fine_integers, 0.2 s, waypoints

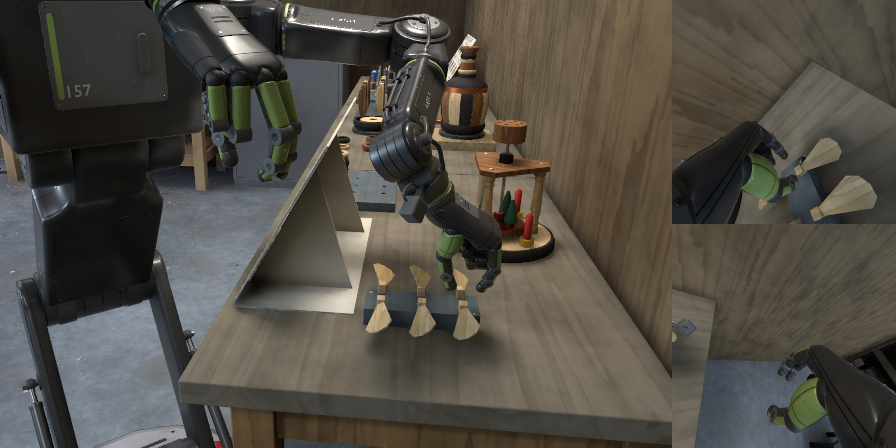R 523 5 320, 0 1 -100, 97 23 0, 45, tips 15 17 124, 24 77 126, 6 77 125, -10 40 66, -22 40 59. L 491 357 79, -15 13 -98, -67 -75 0, 14, tips 15 -26 125, 15 -67 126, 6 -43 74, -10 -40 66, -21 -39 59. Base. Camera 1004 -238 464, -76 54 -36, 57 82 1
52308,541,31971,-19539,-24595,-101,4469,1528,1707,12449,2409,7680,12582,593,7671,12535,-960,4049,6577,-2165,3958,5920,49097,35662,7889,-28607,10910,2859,1428,1516,-2614,12476,1494,-6742,12591,626,-4344,7418,-964,-4036,6605,-2118,-3944,5924,0,0,0

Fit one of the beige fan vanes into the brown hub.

52319,533,31967,-19539,-24593,-101,4481,1538,1713,12450,2405,7698,12581,589,7600,12539,-959,4050,6584,-2147,3965,5892,48850,35570,6445,-28569,10885,2775,1435,1525,-2623,12506,1473,-6704,12586,617,-4373,7470,-966,-4040,6621,-2177,-3949,5840,-8,-17,-6
